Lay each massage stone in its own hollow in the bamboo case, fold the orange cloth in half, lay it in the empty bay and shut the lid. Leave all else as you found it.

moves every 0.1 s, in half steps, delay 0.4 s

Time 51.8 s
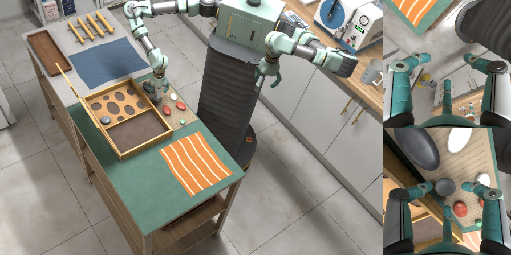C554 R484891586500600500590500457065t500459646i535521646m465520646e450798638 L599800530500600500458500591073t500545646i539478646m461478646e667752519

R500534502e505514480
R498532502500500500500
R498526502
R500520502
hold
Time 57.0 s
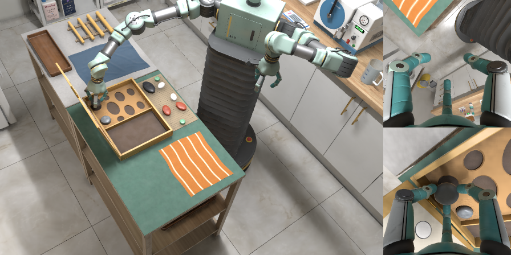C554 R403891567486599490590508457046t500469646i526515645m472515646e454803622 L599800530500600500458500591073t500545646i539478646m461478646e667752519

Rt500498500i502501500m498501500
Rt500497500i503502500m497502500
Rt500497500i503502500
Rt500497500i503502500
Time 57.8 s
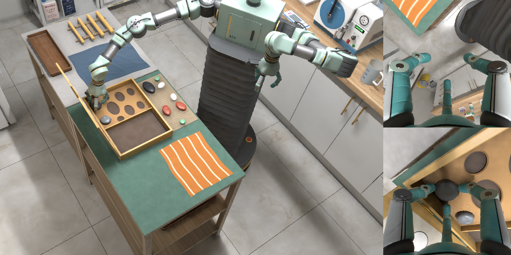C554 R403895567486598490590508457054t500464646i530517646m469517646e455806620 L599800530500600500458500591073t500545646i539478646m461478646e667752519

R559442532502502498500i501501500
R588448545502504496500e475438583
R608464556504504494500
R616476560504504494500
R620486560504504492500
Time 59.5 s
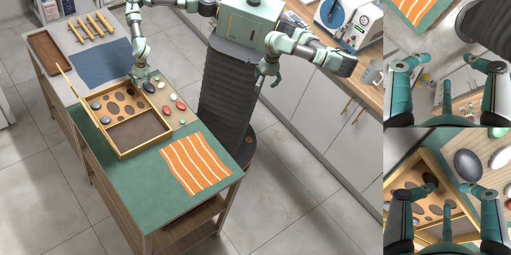C554 R460885597495600497587503451054t500465646i530518646m470517646e450792659 L599800530500600500458500591073t500545646i539478646m461478646e667752519

R573524537
R545514524
hold
hold
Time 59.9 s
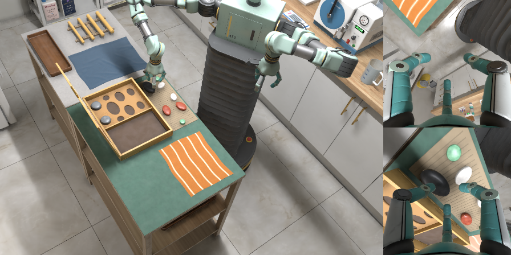C554 R479888606498600499586501450054t500465646i530518646m470517646e450794660 L599800530500600500458500591073t500545646i539478646m461478646e667752519

hold
hold
hold
hold
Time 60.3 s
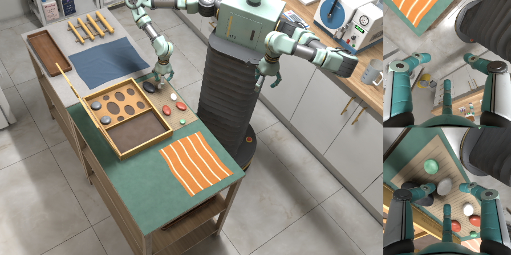C554 R489892611500600500586500449054t500465646i530518646m470517646e450797658 L599800530500600500458500591073t500545646i539478646m461478646e667752519

R500498500
R498500500
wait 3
R502510502
R500522502
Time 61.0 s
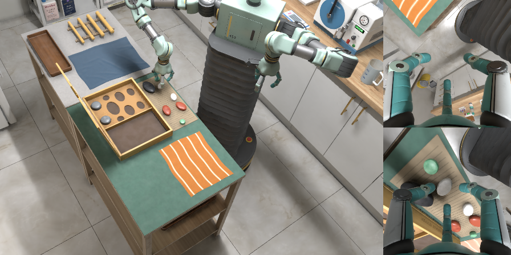C554 R488892611500600500586500449054t500465646i530518646m470517646e450797658 L599800530500600500458500591073t500545646i539478646m461478646e667752519

R500532502502500500500
R498532504
R500526502
R500518502
R502510502
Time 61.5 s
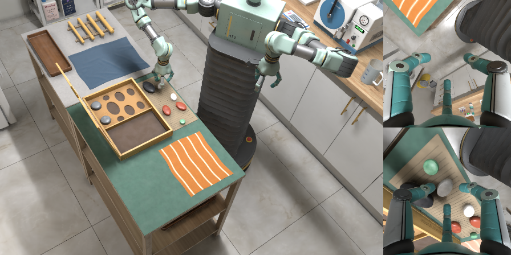C554 R488894611500600499586500449054t500465646i530518646m470517646e450798658 L599800530500600500458500591073t500545646i539478646m461478646e667752519

hold
hold
Rt500504500i497498500m503498500
Rt500511500i490494500m510494500
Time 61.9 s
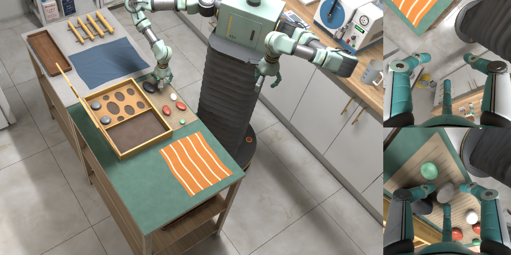C554 R488899611500600500586500449054t500465646i530518646m470517646e451800655 L599800530500600500458500591073t500545646i539478646m461478646e667752519

Rt500511500
Rt500502499i497498499m503498499
Rt500503498i495497497m506496497
Rt500508497i491494496m511493495
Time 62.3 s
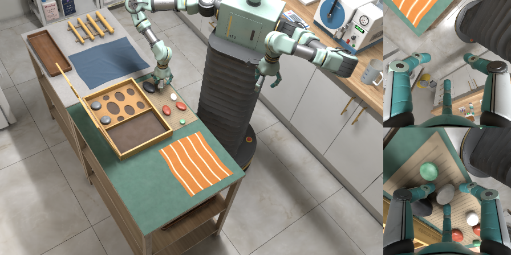C554 R488900612500600500586500449053t500466646i530517646m470517646e451801655 L599800530500600500458500591073t500545646i539478646m461478646e667752519

R502492500t500510497i490494496m511493495
R498468494t500510497i490494496m511493496
R492440488e496468510
R485426477500490498500t500506498i495496498m505495498
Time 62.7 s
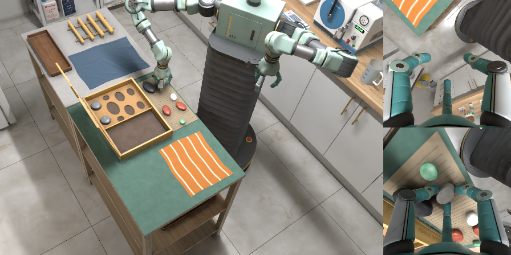C554 R488900611500600500586500449037t500473646i522513645m477513646e451801655 L599800530500600500458500591073t500545646i539478646m461478646e667752519

R479428469500478498500
R475442461500466496500t500508497i494495498m506494497
R474456457500460496500t500509497i493494497m508493497
R472468455500456494500t500510496i491493496m509492496
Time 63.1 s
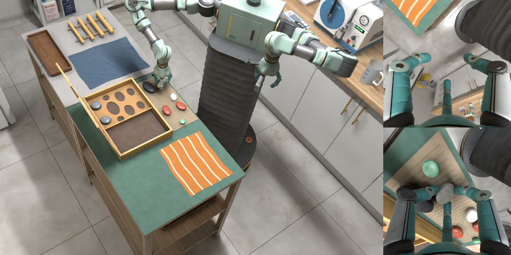C554 R487896611500600500586500449033t500474646i520512645m479513645e450798656 L599800530500600500458500591073t500545646i539478646m461478646e667752519

R470476455500454494500
R468482453500454494500i492493496
R466486453500454494500
R468490451500454494500
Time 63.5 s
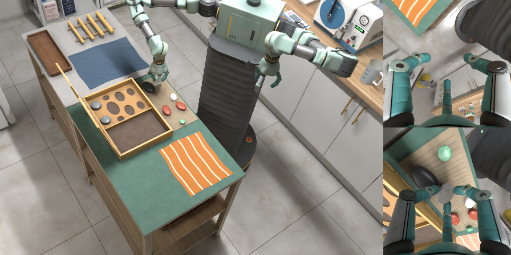C554 R483886605502600501593498464033t500474646i520512645m479513646e450793657 L599800530500600500458500591073t500545646i539478646m461478646e667752519

R468494451498454496500e498490452
R468496451498454496500e498486450
R466498451498454496500
R466500451500454496500
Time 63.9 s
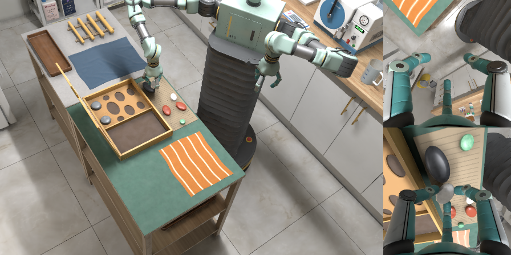C554 R477883597505600502599495490033t500474646i520512645m479512646e449791653 L599800530500600500458500591073t500545646i539478646m461478646e667752519

R468504451500454496500
R468506453500454494500i492492496m508491496
R470508453500454494500
R470510455500460496500
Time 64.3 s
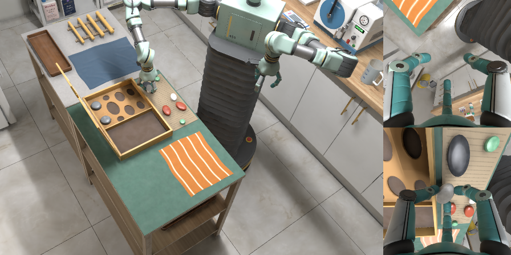C554 R471882588508600503598492517033t500474646i520512645m479512646e449789645 L599800530500600500458500591073t500545646i539478646m461478646e667752519

R474510457498466498500
R481508471
R491502486498490500500
hold
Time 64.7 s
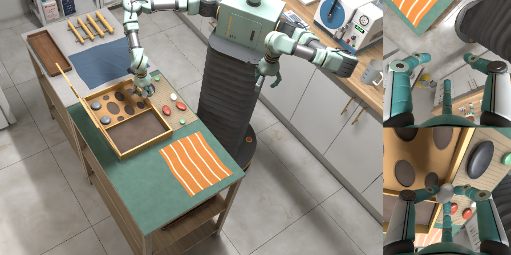C554 R465884580510599506590488543033t500473646i520511645m479512646e449789636 L599800530500600500458500591073t500545646i539478646m461478646e667752519

R502496502
R502496502500500500500t500511496i493492496m507492496
hold
hold
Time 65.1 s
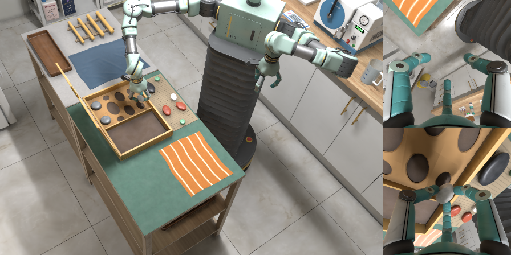C554 R462886574510599507582487556033t500473646i520511645m479512646e450790630 L599800530500600500458500591073t500545646i539478646m461478646e667752519

hold
R504510504502504500500
R506524504502506500500
R506534506502508500500
